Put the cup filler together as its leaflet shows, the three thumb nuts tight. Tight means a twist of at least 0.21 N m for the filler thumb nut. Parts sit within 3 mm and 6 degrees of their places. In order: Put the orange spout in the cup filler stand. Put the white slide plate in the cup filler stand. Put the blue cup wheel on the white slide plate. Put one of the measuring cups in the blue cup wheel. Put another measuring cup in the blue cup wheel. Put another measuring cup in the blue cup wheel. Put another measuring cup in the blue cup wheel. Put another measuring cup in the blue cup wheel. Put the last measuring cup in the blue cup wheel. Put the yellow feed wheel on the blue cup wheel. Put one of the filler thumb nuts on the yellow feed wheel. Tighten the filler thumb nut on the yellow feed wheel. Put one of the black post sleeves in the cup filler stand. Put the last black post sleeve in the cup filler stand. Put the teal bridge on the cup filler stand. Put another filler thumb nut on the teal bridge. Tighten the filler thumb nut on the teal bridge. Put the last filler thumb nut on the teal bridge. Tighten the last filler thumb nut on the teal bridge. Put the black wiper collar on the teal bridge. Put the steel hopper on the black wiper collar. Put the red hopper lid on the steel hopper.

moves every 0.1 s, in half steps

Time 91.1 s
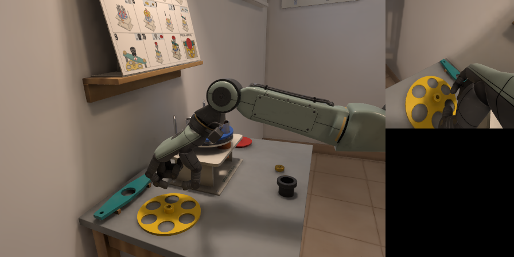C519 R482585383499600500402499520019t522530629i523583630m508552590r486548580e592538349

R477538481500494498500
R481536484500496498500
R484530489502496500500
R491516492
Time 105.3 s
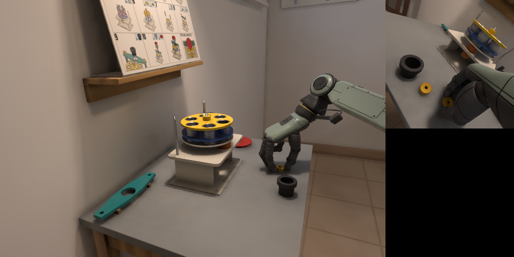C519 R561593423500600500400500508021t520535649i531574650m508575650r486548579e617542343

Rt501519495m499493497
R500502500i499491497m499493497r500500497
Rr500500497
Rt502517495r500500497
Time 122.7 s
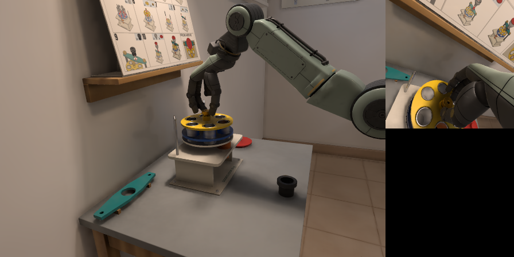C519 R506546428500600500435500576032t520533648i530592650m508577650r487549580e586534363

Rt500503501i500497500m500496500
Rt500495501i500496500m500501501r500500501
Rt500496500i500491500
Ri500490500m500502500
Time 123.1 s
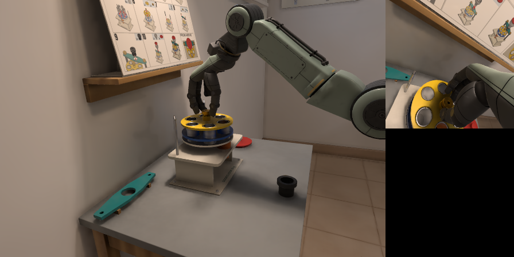C519 R506546428500600500435500576031t520531649i530585650m508576650r487548580e587534363

Ri500489500
Ri500489500
Ri500489500
Rt501514498i499497499m500493498r500500498
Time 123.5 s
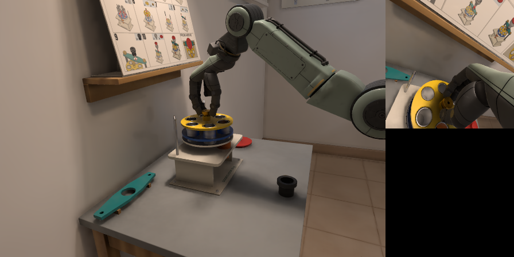C519 R505546428500600500435500576027t520530648i531574650m508577650r487548580e587534363

Rt502527493i498493496m499486495r500500496
Rt503534488i498488494m499483493
Rt502524492i499490496m499488495r500500496
R498498502500502500500t502521494r500500497
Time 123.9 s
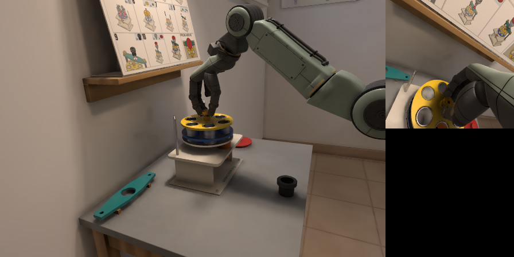C519 R506546428500600500435500576018t520537648i531573649m508574649r487548575e587534363

R496498499500516500500r500500497
R494498499500532500500t502523492i498490497m500487495r500501497
R496498499500544500500t503527490i498489496m499485494r500501497
R496498499500554500500t506531488i498488496m499484493r500501497
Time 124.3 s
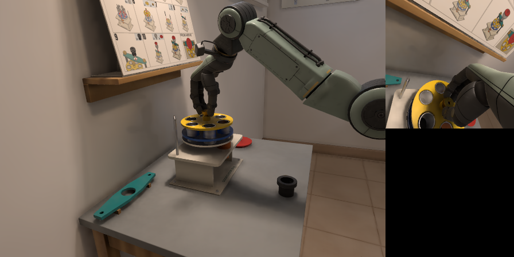C519 R505546428500600500457500590018t516536648i530572649m508574650r487549571e584533362

R498500500502558500500t508532488m499482492r500501497
R498498500502558500500r500501497
R498498500500558500500t511532488m499481491r500501498
R498500500500560498500
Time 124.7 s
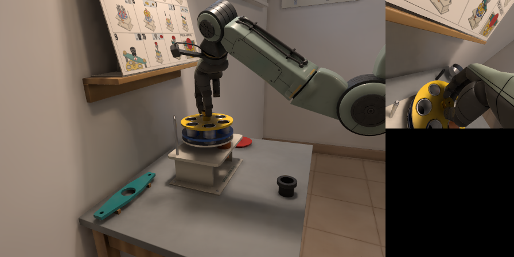C519 R505546428499600500493500600017t512537647i531570648m509575650r486551568e577531361

R500500498500560498500t514532488m498479490r500501499
R500498498500556500500
R502498498498534500500
R504498499498512500500t511531488i498492497m497476489
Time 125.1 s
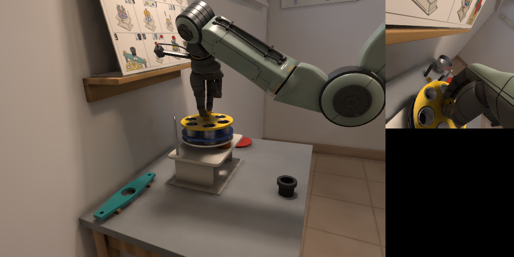C519 R504546428500600501529500596015t521539647i530568648m510577650r486551567e569526363

Rt506528489
hold
Rt501522492m498480492
Rt500507498i499498499m499493498
Rt500499500i500501500m501500500
hold
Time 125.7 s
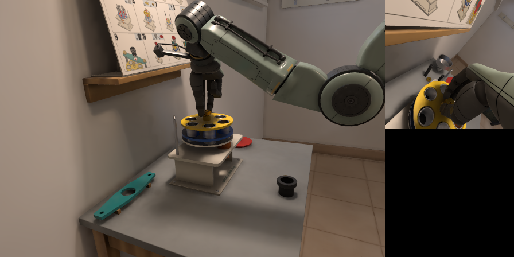C519 R504546428500600500529500596016t524539648i530569648m509578651r486551567e569526363

Rt500499500m500500499
R505500497i500500499m500500499
R505500497500496500500t500499499i499501499m500501499
R503500496500464500500m500501500
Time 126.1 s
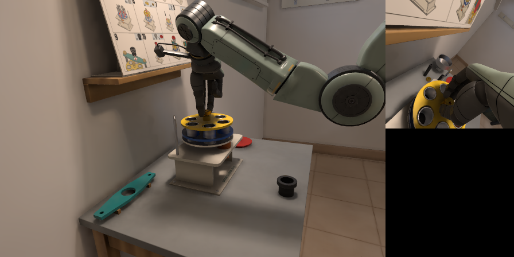C519 R505546428500600500529500596020t525537648i531572648m510580650r486551567e569526363

R502500498500430500500t500499500
R504500499500416500500i500498500
R502500498500414500500t495496501i500505502m498498499r500497512
R500500500500414500500t495503500i500502501m498495498r500497511
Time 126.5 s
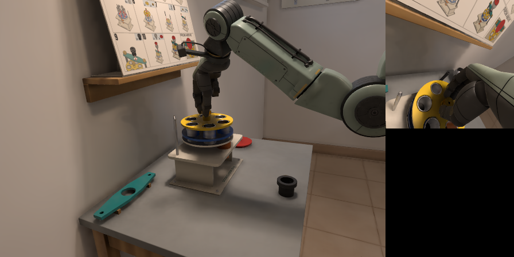C519 R505546428501600500472500596023t524536648i530574649m509580650r487550569e581532361

R500500500500418502500t497508498i500499499m499493497r500499505
R504500503500442502500t499512497i500496499m500493498r500500497
R507498505
Rr500500497
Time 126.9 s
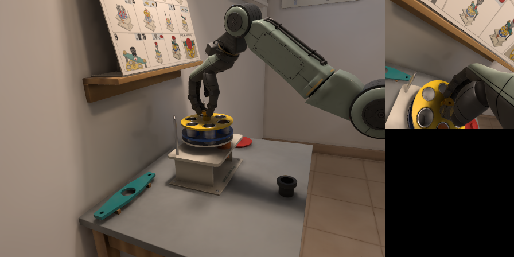C519 R505546427500600500436500576019t523537648i530573649m508576649r487549574e586534363

Rt496508498r500501497
Rr500501497
Rt497517495i499495498m499491497
Rt498529489i498489496m499486494r500501498
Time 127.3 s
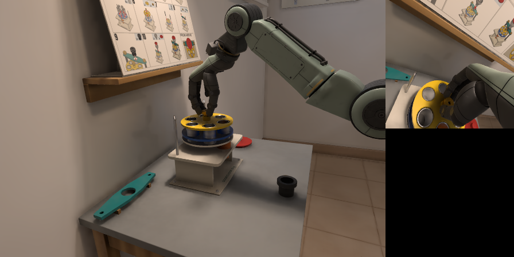C519 R505546427500600500436500577018t523537648i530573648m508576649r487550570e586534363

R502500502502510500500t498530488i498488496m499485494
R500498502502526500500t498531488i498488496m499484494r500501498
R500498502500540500500r500501498
R499500504500550500500m499483493
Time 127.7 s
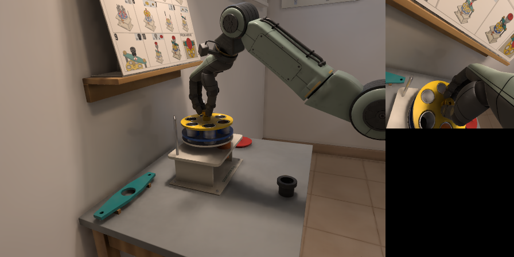C519 R505546427500600500446500584016t521538648i530570648m508576650r487551568e584533362

R501500504500556500500t502531488i499491497
R503500505500558498500
R505500505500560498500
R506500503500560500500t507531488i498493498m499480491
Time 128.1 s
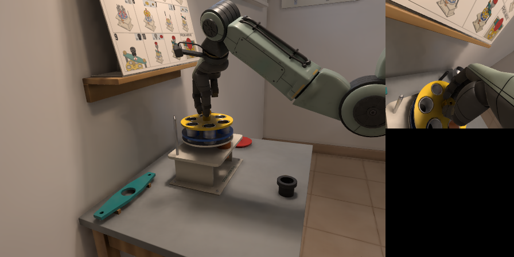C519 R504546427500600500490500600014t518539648i530567647m508578650r486551567e577531361

R507500503500560498500
R510498502500558498500
R510498502500542498500t508529488i499496498m499477490
R512500500498520498500t503528489i499494498m498473489
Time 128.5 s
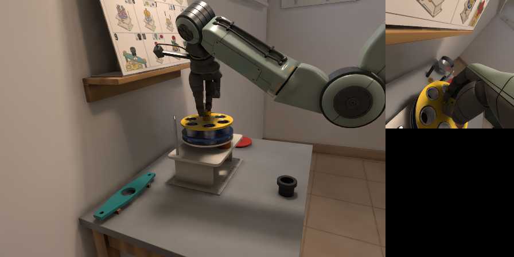C519 R503546428499600501528499596009t522543647i529564647m509579650r486551567e569526362

hold
R515500495t495519493m498473488
Rt496516493i499491496m500479491
Rt495510496i499492497m499483493r500500502
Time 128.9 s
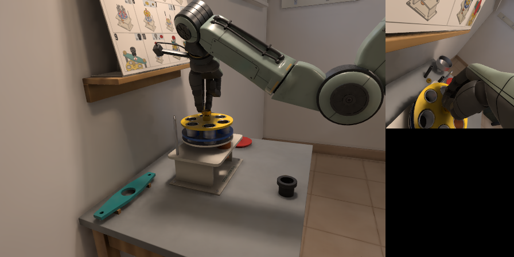C519 R503545429499600501530499595000t530556643i530568648m510575651r486551567e569526363

Rt492496501i499500499m498493496r500498506
Rt489481505i500508501m499501498r500499506
Rt489477506i500509501m499503499r500497509
Rt487473506m499503499r500499507
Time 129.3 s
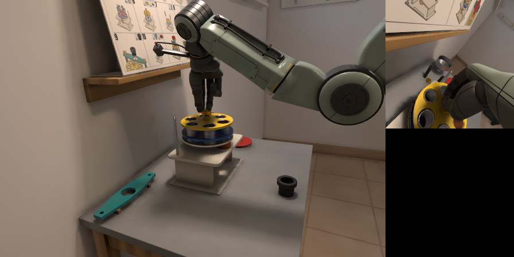C519 R504545429499600501530499595005t530552644i530575649m509578650r487549574e569526363

Rt485473506
Rt485479502r500500502
Rt497497501r500500501
R500500502500472500500t503506499m500499500
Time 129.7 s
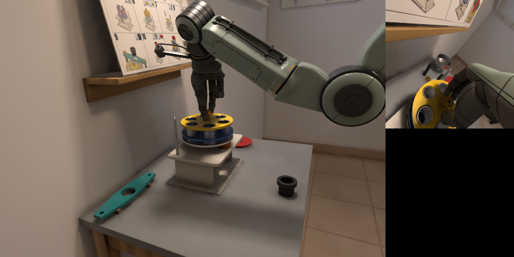C519 R505546427500600500530500595035t514525649i531578650m508579650r487548579e569526363

R500500500500436500500t505509499
R502498498500418500500
R502498498500416500500
R500500500500416502500t501501500
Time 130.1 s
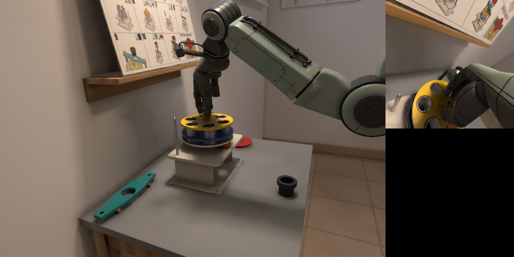C519 R505546427501600500476500597027t519533648i531578650m508579650r487549580e580532361

R498500502500418502500
R502500502500434502500t500501500i500499500m500499500
R506498503500466502500t500502500i500498500m500498500
Rt501509498i500495499m500496499r500500497
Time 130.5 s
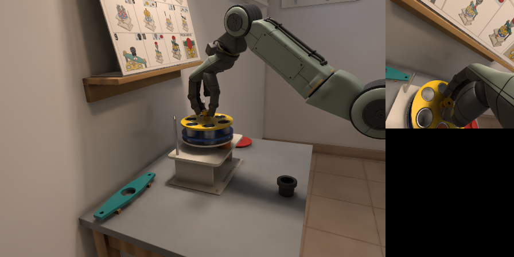C519 R505546428500600500435500576026t520533648i531578650m508578650r487549580e586534363

R502500502t501515496i499493498m500494497r500500496
Rt500501500i500501500m500501500r500500501
Rt500503500i500500501m500499500r500500502
Rt501516496i499494498m499493498r500501500
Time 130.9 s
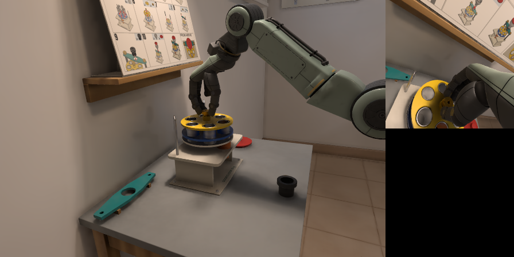C519 R506546428500600500435500576022t520535648i530576649m508577649r487548578e586534363

Rt503529490i498486496m499487495r500500496
Rt503534487i498485494m499485494
R498500500500508500500t503534487i498485495m500485494r500500497
R496500497500522500500r500500497
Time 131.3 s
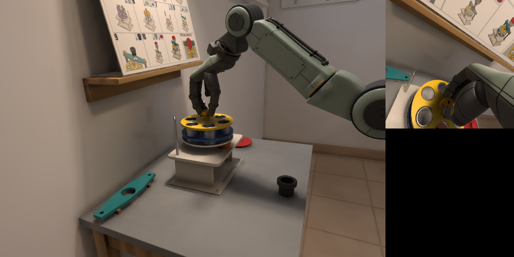C519 R506546428500600500436500577018t520537648i531573649m507574649r487549575e586534363

R496500497500536500500r500500497
R496500497500548500500r500501497
R498500498500556500500t505533487m499484493r500501497
R498500498500558498500
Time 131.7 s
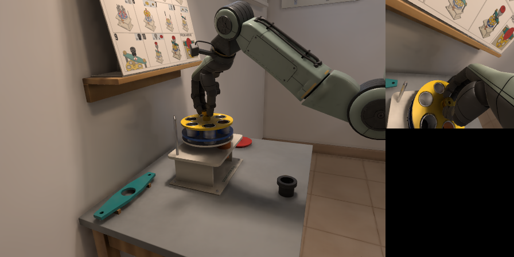C519 R505546427499600500466500594017t515538648i531572649m509576650r487550571e582533361

R500500498500556498500t510532487m498482492r500501497
R500500498500556500500
R500498498500546500500t514531488r500501498
R502498498500524498500
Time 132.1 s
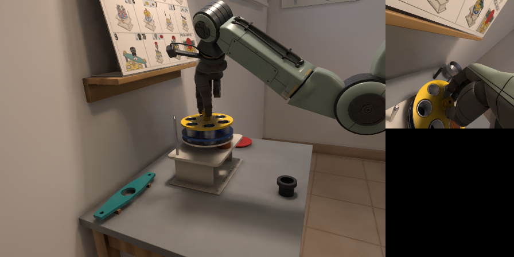C519 R505546427499600500505500600015t511540647i531571649m507576650r486551568e575530361

Rt518530488m500481491r500501499
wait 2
Rt511517495i498492497m500489495
Rt501502500i500499500m500499500
Rt500499500i499500500m500501500
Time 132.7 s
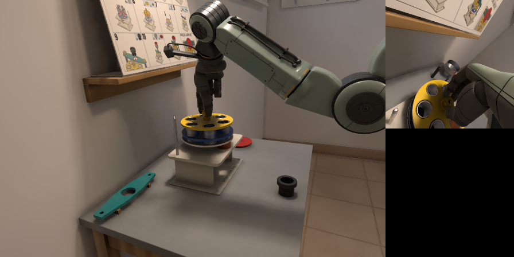C519 R505546427500600501507499600016t511539647i532572649m507577650r486552567e575529361

Rt500499500i499501500
Rm500500499
Rt501499500i500501500m500500499
Rt501496500i500503500m499503500
Rt500495500i500504500m499504500
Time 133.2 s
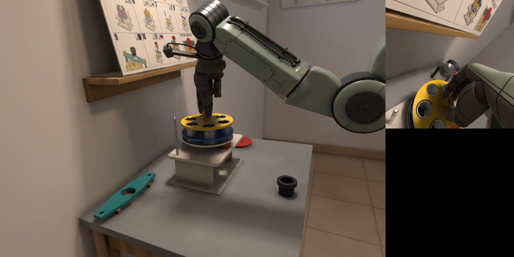C519 R505546427500600500507500600022t511537647i532575650m507580650r486552567e574529361

Rt500497500i500503499
Ri500502499m501500500
R500494500t503499501i500501500m501498500r500498504
R500480500t505499501i499501501m501498500r500497507
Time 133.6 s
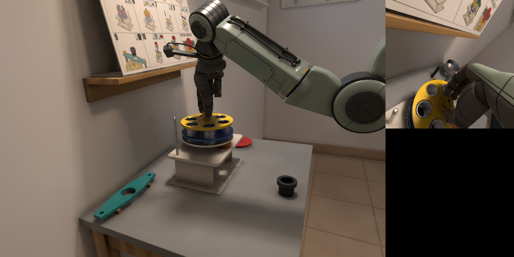C519 R505545427500600500508500600028t511533647i532579649m507582650r487551568e574529361

R505468507t506499501i499501501m501499500r500497508
R513464519500496500500t505499501i499501501r500499507
R522470535500490500500t504502501i499499500m501498500r500500506
R533486551498484500500t503505499i499498499m500498499r500500503
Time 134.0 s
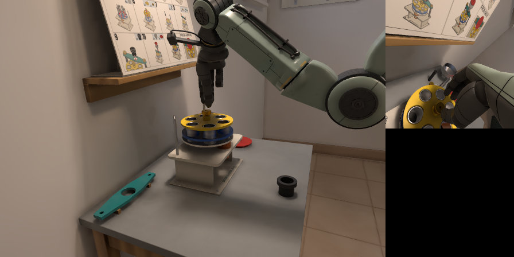C519 R508538431500600501504499600029t518532648i531580650m508580650r487548578e573528364

R539504564498478500500t502500500i500499500m500499500r500500502
R540522577500474500500t501503500i500499500m500499500
R535536582502472502500t501508499i500496500m500496499r500500498
R521548579502470502500t501516496i499492498m500492497r500500496
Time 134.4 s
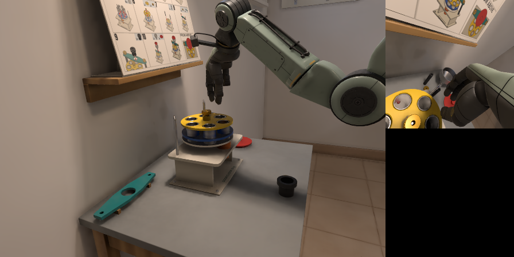C519 R515541445500600500488500599025t520535648i531578650m508579650r487548579e581529370

R504560574502468500500t500497500i500501500m500500501r500500501
R487570569502466500500t499492502
R476572561502468502500m500505502
R472568552502472502500m500502500
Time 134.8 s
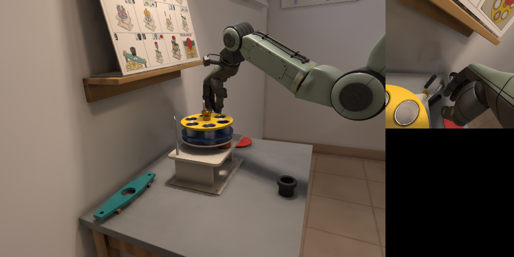C519 R515555461501600499464501593022t519536648i530577649m508577650r487548579e584528376

R474558538502478502500
R479544524502484500500
R485526513502492500500
R493510505
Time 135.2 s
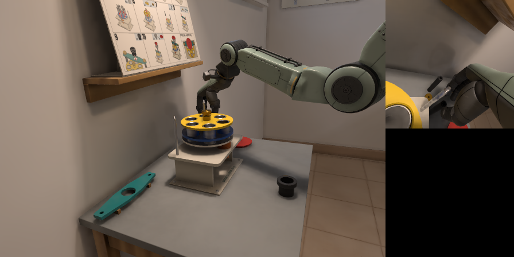C519 R510566469501600500450501586025t519534649i531578650m508579650r487548580e583526381

R500504500502500502500
R500500498
R500500498
hold
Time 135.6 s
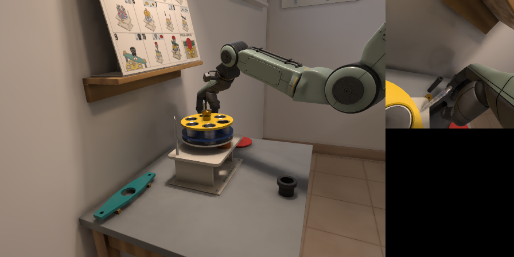C519 R510567469500600500450500586025t519534649i531578650m508579650r487548580e583526380

hold
hold
R500500498
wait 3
R502516500
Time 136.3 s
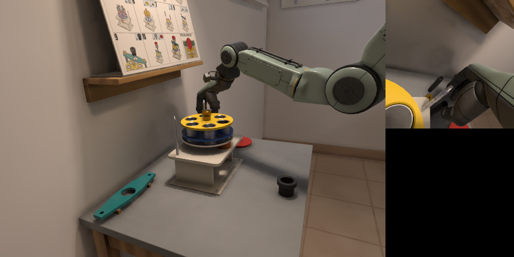C519 R510567469500600500450500586025t519534649i531578650m508579650r487548580e583526380

R502530502t500503500m500498500
R500536500t500507500i500496500m500495500
R500532500
R500520500t500506500i500496500m500495500
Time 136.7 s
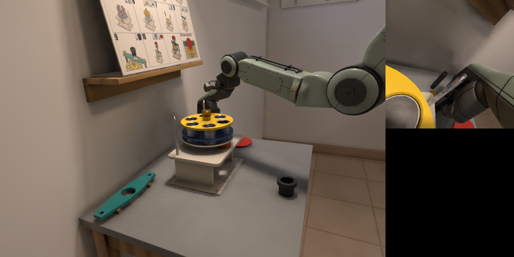C519 R510575469500600500450500586015t519540649i531575650m508574650r487548580e584527379

Rt500505500i500496500m500495500
Rt500505500i500496500m500495500
Rt500500499i500496501m500499500
Rt500503499i500500499m500499499
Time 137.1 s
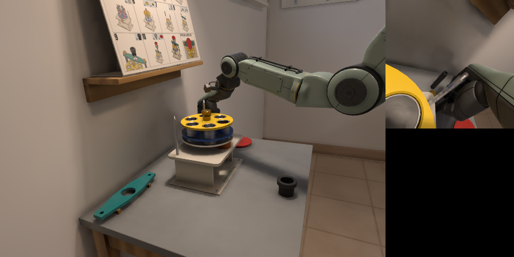C519 R510575469500600500450500586011t519541649i531571651m508571650r487548580e584527379

Rt501510497i499498499m500496498r500500498
Rt502517495i499496498m500493497r500500496
Rt501514496
Ri499493498r500500496
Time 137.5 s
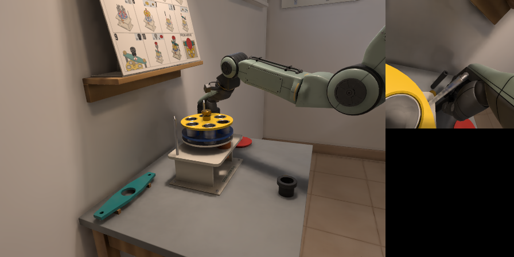C519 R510575469500600500450500586008t520545649i531573650m508571650r487548576e584527379

Rm499493497r500500497
Rr500500497
Rt501513496r500501497
Rm500493497r500501497
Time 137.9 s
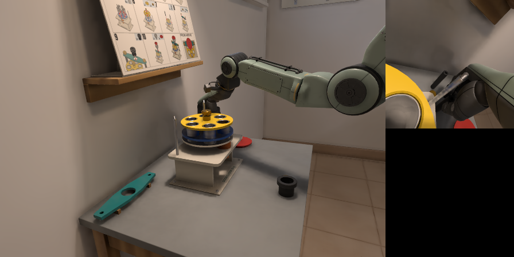C519 R510575469500600500450500586008t520545649i531572650m508571650r487549572e584527379

Rr500501497
Rr500501497
R500498500
hold
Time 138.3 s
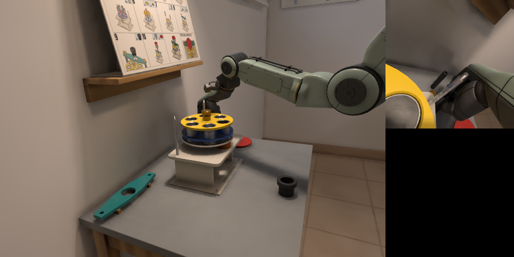C519 R510574469500600500450500586008t520544649i531572650m508571650r487550569e584527379

Rt500514495i499492497r500501498
hold
Rt500515495m500492497r500501499
R500492500
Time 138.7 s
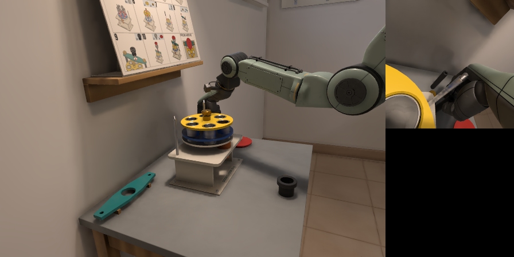C519 R510574469500600500450500586008t519545649i531571649m508571650r486551567e584527379

R500478500t501516495
R502458500
R504438499500498500500
R507422495t501517494m499491496
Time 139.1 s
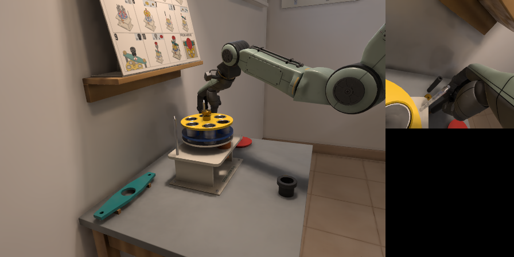C519 R511564469500600501449499586008t519545649i531572649m509571650r486551567e584526380

R512412490
R515408485
R514406482
R508406481
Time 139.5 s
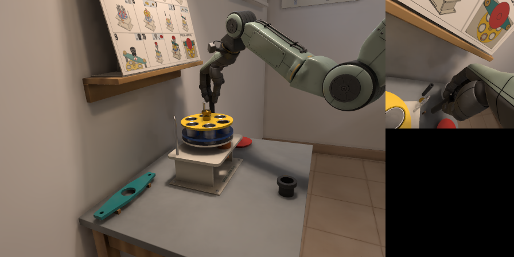C519 R514543466499600501449499586007t519545649i531572649m508570650r486551567e583525382

R502404480498500498500
R494408478
R486414477
R479430473
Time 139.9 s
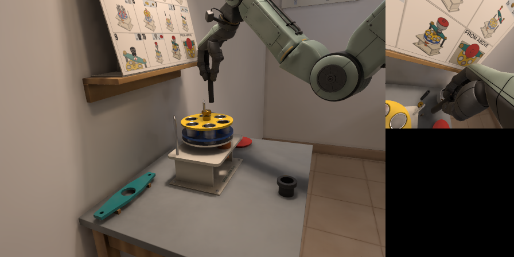C519 R512524461500600501449499586007t519545648i531572649m508570650r486551567e577521386

R473450472
R470474474
R472494478
R480504486i498491497
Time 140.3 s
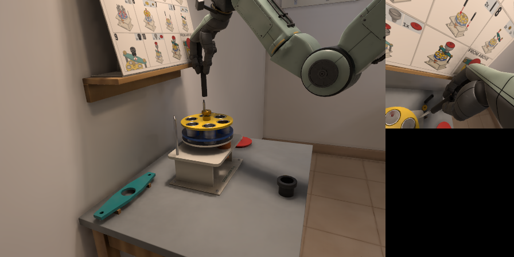C519 R506519456500600500449500586007t519545648i531572649m508570650r486551567e572518386

hold
hold
hold
R502502498500500502500
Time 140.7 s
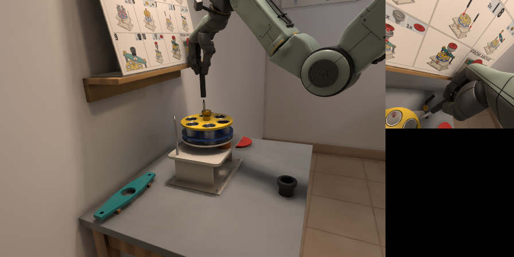C519 R506520455500600500449500586007t519545649i531572649m508570650r486551567e571518385

R502506498502500502500
R502512498
R502518498502500502500
R502524500
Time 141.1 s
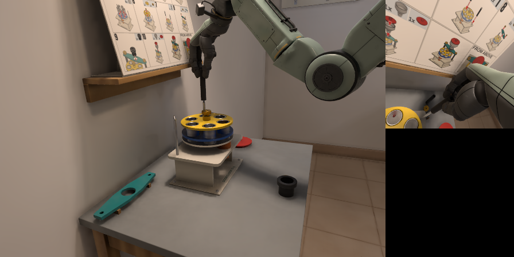C519 R506523455498600501449498586007t519545649i531572649m508570650r486551567e573520384

R502528500
R500538500
R500548500
R500550500
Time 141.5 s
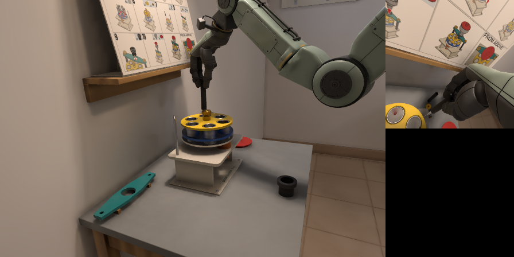C519 R506532455499600501449498586007t519545649i531572649m508570650r486551567e576523381

R500550498
R500550498
R500552500
R500550500
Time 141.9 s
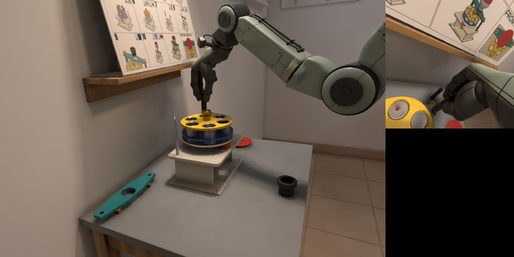C519 R506543455499600501449498586007t519545649i531572649m508570649r486551567e579526377

R500548500
R500540502
R500528500
R502514500
